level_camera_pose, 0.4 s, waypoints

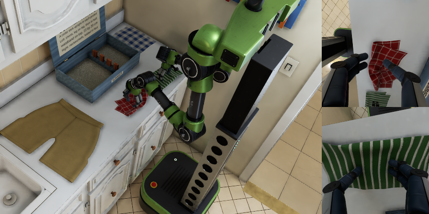R 260 1522 1518, -1 100 -1, -62 -1 -79, 60, tips 0 -39 145, 12 38 146, -12 38 147. L 63 1441 1207, 2 100 -2, -80 3 59, 34, tips 0 26 146, 12 -25 147, -12 -25 147. Base. Camera 1539, 12 77 63, 99 -15 0
R565881629499600499438499421060t500500500i500500500m500500500 L516860552502600498420503559034t500500500i500500500m500500500 B500500500

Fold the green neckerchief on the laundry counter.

R565881629499600499438498421043t500510499i500492499m500492499 Li500499500m500499500
